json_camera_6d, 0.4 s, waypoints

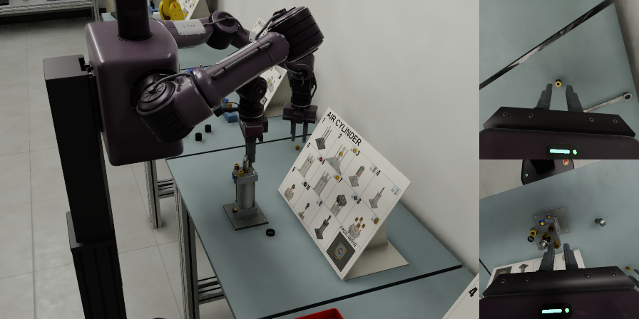R 30 -10 1526, 0 86 52, -16 -51 85, 18. L 205 -75 1896, 0 86 51, 96 14 -24, 27. Base. Camera 966, 0 -86 -52
{"right": {"position": [0.030, -0.010, 1.526], "rotation": [-0.986, 0.086, -0.140, -0.164, -0.508, 0.845], "gripper": 0.018}, "left": {"position": [0.205, -0.075, 1.896], "rotation": [0.281, -0.489, 0.825, 0.960, 0.141, -0.244], "gripper": 0.027}, "base": [0.000, 0.000, 0.000]}

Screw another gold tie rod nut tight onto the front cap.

{"right": {"position": [0.030, -0.010, 1.527], "rotation": [-0.450, 0.461, -0.765, -0.893, -0.229, 0.387], "gripper": 0.018}, "left": {"position": [0.204, -0.075, 1.896], "rotation": [0.282, -0.489, 0.825, 0.960, 0.141, -0.244], "gripper": 0.027}, "base": [0.000, 0.000, 0.000]}
